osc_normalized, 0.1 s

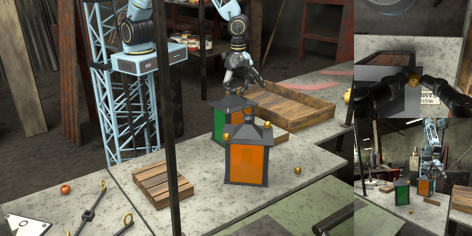R 590 76 977, 0 -1 -100, 32 95 0, 22, tips 0 -23 176, 30 117 163, 0 23 178, -30 118 163. Base. Camera 1318 -1059 1486, -63 65 -42, 74 67 -6

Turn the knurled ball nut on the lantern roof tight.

[-0.004, -0.001, -0.001, 0.000, 0.000, -0.056, 0.92, 0.000, 0.030, -0.012, 0.000, -0.027, 0.021, 0.000, -0.047, -0.018, 0.000, -0.025, 0.025, 0.000, 0.000, 0.000]
